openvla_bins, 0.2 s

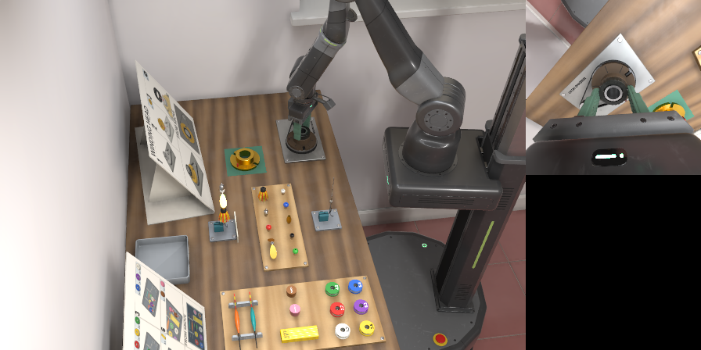R 121 -139 1896, 0 69 72, -49 63 -60, 51. Camera 1341, 0 -69 -72

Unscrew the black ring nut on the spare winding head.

128 128 128 128 64 61 94
